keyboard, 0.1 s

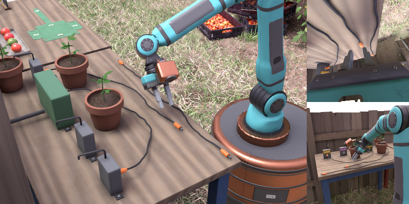R 27 790 1140, 30 78 -55, 90 -3 43, 30. Camera 1661, -1 57 82, 100 2 0

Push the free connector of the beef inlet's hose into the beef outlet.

> d7 f6 s9 q1
